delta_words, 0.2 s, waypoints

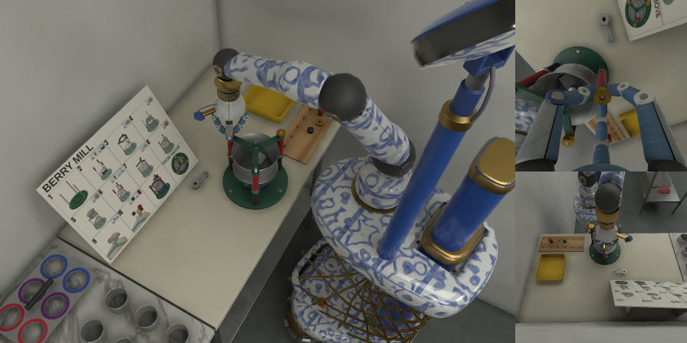R -74 1029 864, -3 100 -2, -3 1 100, 21, tips 0 -17 146, 17 10 147, -16 11 146. Base. Camera 1222, 0 82 58, 100 -1 0

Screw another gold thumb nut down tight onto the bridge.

R down 3 near 2 cw 27 close 15t501509496i485491493m511492495
